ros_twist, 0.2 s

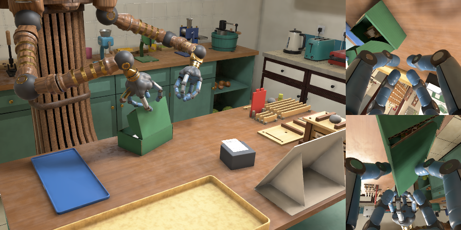R 675 5 227, -7 57 -82, -73 53 43, 66, tips 0 -43 179, 41 2 178, 0 43 179, -43 0 179. L 671 274 181, 21 -66 -72, -23 69 -69, 24, tips 0 22 177, 23 0 177, 0 -21 177, -22 0 177. Base. Camera 1764 -1063 807, -61 69 -39, 75 67 2

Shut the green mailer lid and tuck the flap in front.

right_twist: {linear: {x: -0.080, y: -0.009, z: -0.038}, angular: {x: 0.02, y: -0.57, z: -0.01}}
right_gripper: {position: 0.066}
right_thumb: {thumb_x: 0.000, thumb_y: 0.000, thumb_z: 0.000}
right_index: {index_x: 0.000, index_y: -0.006, index_z: 0.006}
right_middle: {middle_x: 0.000, middle_y: 0.000, middle_z: 0.000}
right_ring: {ring_x: 0.000, ring_y: 0.000, ring_z: 0.000}
left_twist: {linear: {x: 0.043, y: -0.014, z: 0.002}, angular: {x: 0.38, y: -0.52, z: -0.23}}
left_gripper: {position: 0.019}
left_thumb: {thumb_x: 0.000, thumb_y: -0.016, thumb_z: -0.005}
left_index: {index_x: -0.023, index_y: 0.000, index_z: -0.005}
left_middle: {middle_x: 0.000, middle_y: 0.022, middle_z: -0.005}
left_ring: {ring_x: 0.022, ring_y: 0.000, ring_z: -0.005}
cmd_vel: {linear: {x: 0.000, y: 0.000}, angular: {z: 0.00}}
